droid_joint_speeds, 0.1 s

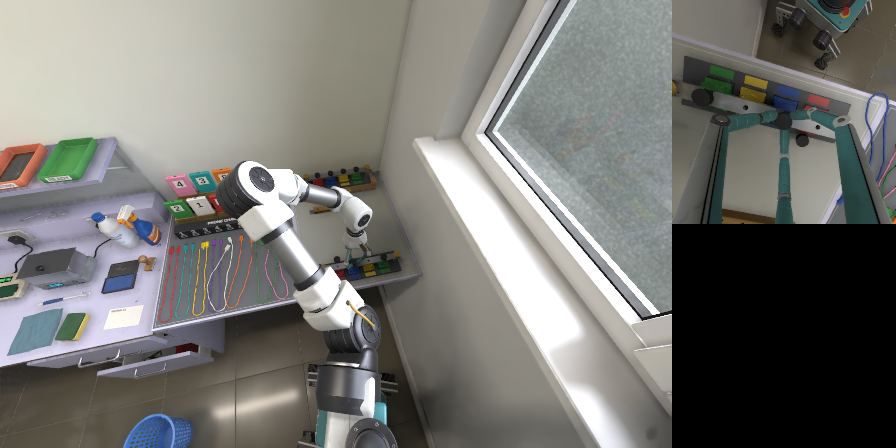R joints 141 26 98 127 -117 -47 -141, 58 -522 73, -3 8 -100, 100 8 -2, 22, tips 0 -18 200, 15 8 200, -15 10 199. Torso joints 265. Base. Head -84 56. Camera 81 -80 997, 6 -55 -83, -99 -11 0

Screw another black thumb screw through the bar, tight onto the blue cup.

[0.00, 0.01, 0.01, -0.01, 0.01, 0.01, -0.01, 0.96, 0.000, 0.000, 0.000, 0.000, 0.000, 0.000, 0.000, 0.000, 0.000, 0.000, 0.000, 0.000, 0.00, 0.00, 0.00]
